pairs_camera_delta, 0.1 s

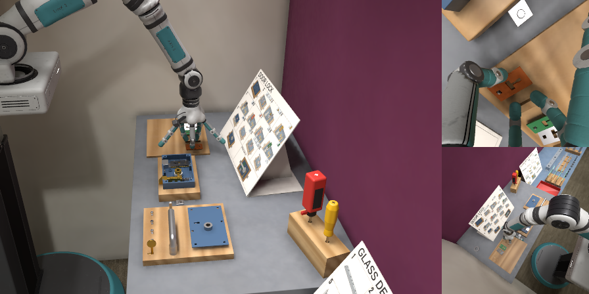R -107 -22 1700, -2 86 51, -12 -51 85, 44, tips 0 -30 146, 112 -36 130, 18 24 146, -18 24 146, -111 -36 131. Base. Camera 1713, 2 -86 -51

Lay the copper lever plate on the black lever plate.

position x=+0 y=+0 z=-1 rotation rx=-0.1 ry=-0.1 rz=+0.1 grip=+1 thumb thumb_x=+0 thumb_y=+0 thumb_z=+0 index index_x=+1 index_y=+0 index_z=+0 middle middle_x=+0 middle_y=+0 middle_z=+0 ring ring_x=+0 ring_y=+0 ring_z=+0 little little_x=-2 little_y=-1 little_z=-2 | base forward=+0 left=+0 turn_left=+0.0
